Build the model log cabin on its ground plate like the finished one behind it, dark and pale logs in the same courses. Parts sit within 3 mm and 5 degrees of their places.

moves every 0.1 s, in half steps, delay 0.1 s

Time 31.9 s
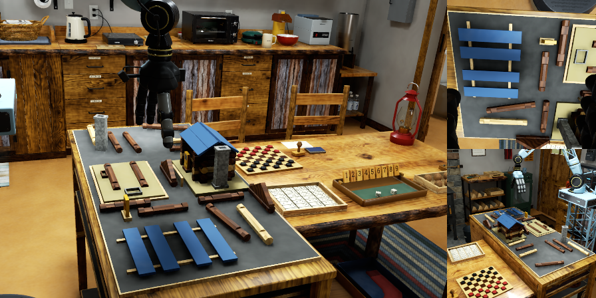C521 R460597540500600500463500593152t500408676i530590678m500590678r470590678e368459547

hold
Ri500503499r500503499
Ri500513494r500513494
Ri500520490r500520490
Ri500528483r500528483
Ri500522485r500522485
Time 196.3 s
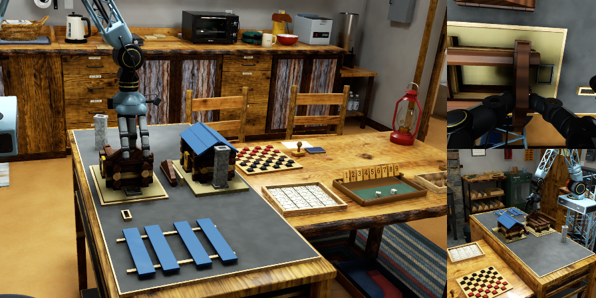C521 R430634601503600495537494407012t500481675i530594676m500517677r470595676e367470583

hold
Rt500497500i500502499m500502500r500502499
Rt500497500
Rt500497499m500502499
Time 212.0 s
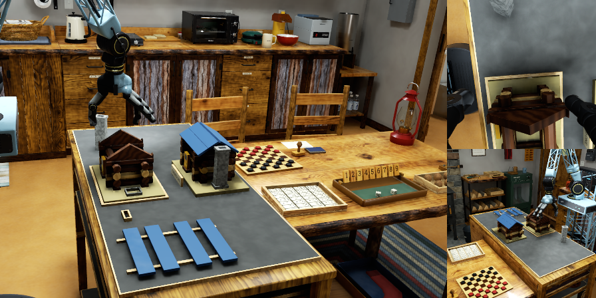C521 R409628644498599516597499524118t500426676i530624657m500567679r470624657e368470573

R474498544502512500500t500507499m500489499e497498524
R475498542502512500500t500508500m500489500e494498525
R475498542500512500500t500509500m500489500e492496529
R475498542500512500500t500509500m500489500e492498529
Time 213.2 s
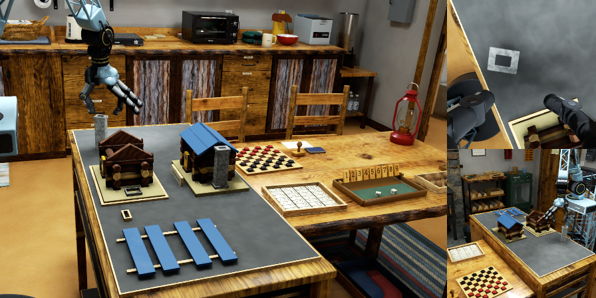C521 R394627670502598517600498497063t500453676i530624657m500540678r470624657e363469591

R475502542500508500500t500504500m500503501
R478504536500508500500t500502501i500501499r500501499
R483506531502506500500i500503497
R489510522502504498500t500502500r500501499
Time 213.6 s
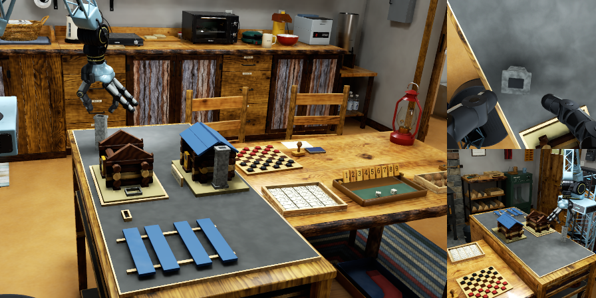C521 R388627678503599517600498490058t500457676i530622659m500538678r470624658e362470598

R494510511i500503497
Ri500503497
hold
hold
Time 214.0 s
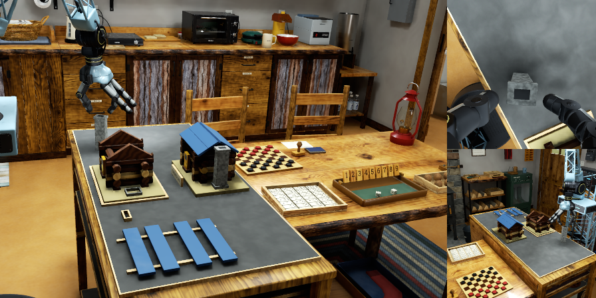C521 R387629681504598517599498488057t500458676i530622659m500539678r470623659e362470601

hold
R500510502500502500500
R500524502
R502538502
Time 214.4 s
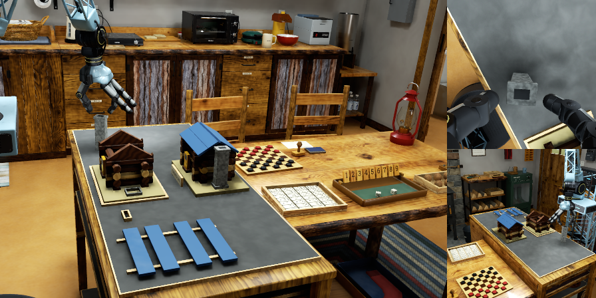C521 R387630681504598518599498488057t500458676i530622659m500539678r470623659e363470601

R502548500500502502500
R500554500
R500558500
R500552500
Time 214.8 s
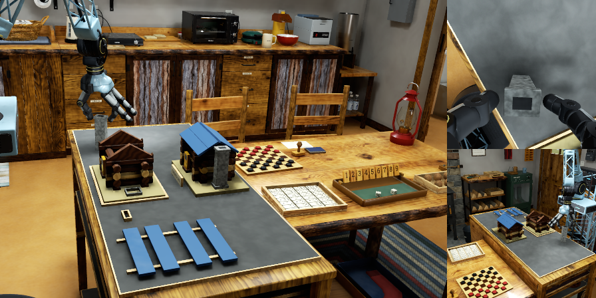C521 R387639681503598517599499487057t500458676i530622659m500539678r470623659e368474608

R500544498e516520538
R498532498e510514529
R498520500e504510521
R500510500e499504512
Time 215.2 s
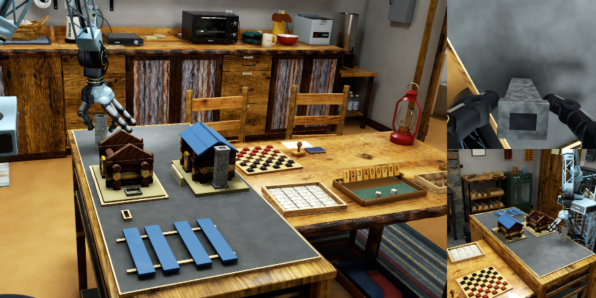C521 R387648681503598517599499487057t500458676i530622659m500539678r470623659e372479616

Re497500503
hold
Rt500502500i500502498m500498500
Rt500505500m500494500
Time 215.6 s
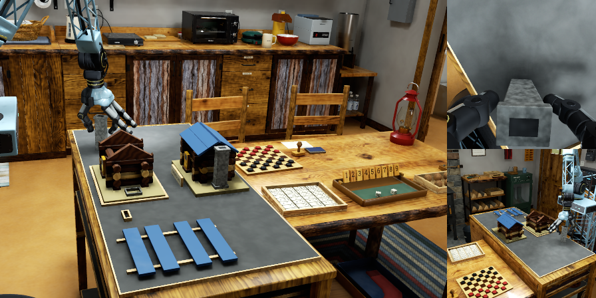C521 R387650681504598517599499487057t500458676i530622659m500539678r470623659e372479618

Rt500509500m500491500
Rt500511500i500503497m500489500
Rm500498500
Rt500508498i500502498m500488497r500500499
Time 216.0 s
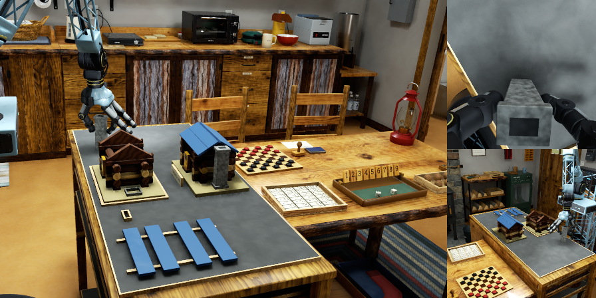C521 R387650681504598517599499487045t500464676i530621660m500533678r470623659e372479618

Rt500517494i500499500m500472489r500497502
Rt500527489i500496503m500457480r500494505
Rt500529488i500494505m500456478r500494505
Ri500495504r500495504
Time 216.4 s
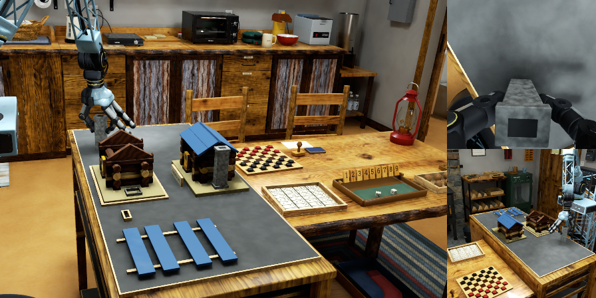C521 R387650681504598517599499487033t500470675i530616664m500527677r470616664e372479618

Ri500496503r500495503
Rr500496503
Ri500497502r500497502
R498496500r500496503
R500488500r500498501
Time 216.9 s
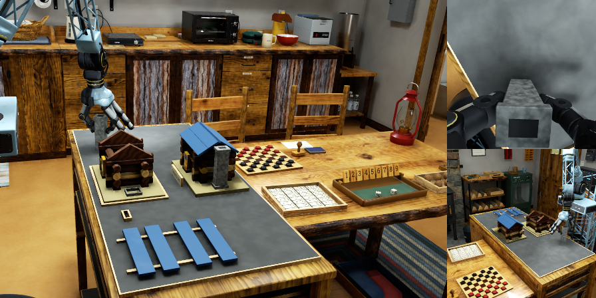C521 R387650681504598517599499487033t500471675i530609670m500527677r470609669e372479618

R500474500
R500448500i500499501
R500424500
R500402500
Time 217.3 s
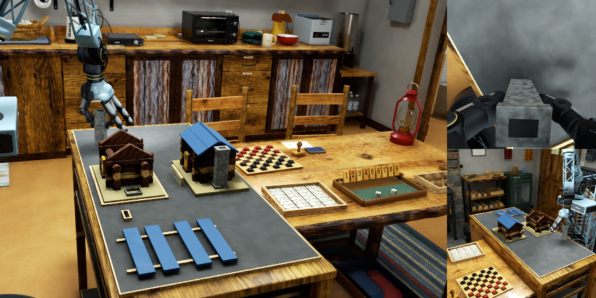C521 R387642681504598517599498486033t500471675i530608670m500527677r470603673e370477613

R502392498
R506386491500498500500e421458430
R511392480502494502500e409462437
R522412454502492502500e407468447
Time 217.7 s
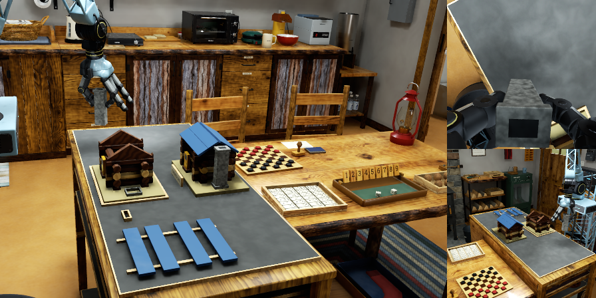C521 R388621680504598517599498487033t500471675i530606672m500527677r470603674e358468598

R536436430502490502500e415478457
R546458410503488503500
R548474400503486505500
R551484396503486505500
